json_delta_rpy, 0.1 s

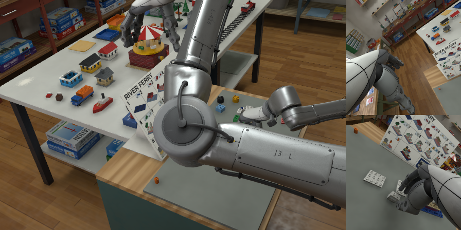R 503 -328 89, 1 0 -100, 98 -20 1, 27, tips 15 29 134, 25 72 136, 7 73 135, -11 43 71. L 674 -5 599, 0 0 -100, -100 0 0, 104, tips 9 10 133, 25 -112 135, 6 -113 135, -11 -113 131. Base. Camera 293 661 957, 37 -71 -60, -90 -42 -6

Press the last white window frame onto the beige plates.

{"right": {"position": {"x": 4.3, "y": 1.5, "z": -5.8}}}
